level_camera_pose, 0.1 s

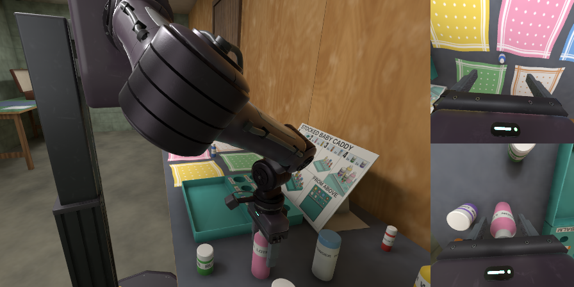R 124 414 425, 0 100 0, -26 0 96, 69. L -3 291 1219, 0 100 0, -26 0 97, 110. Base. Camera 493, 0 32 95, 100 -1 0
R531604356500600500474500596069 L499573555500600500474500597110 B500500500

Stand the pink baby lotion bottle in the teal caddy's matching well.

R531604356500600500474500596064
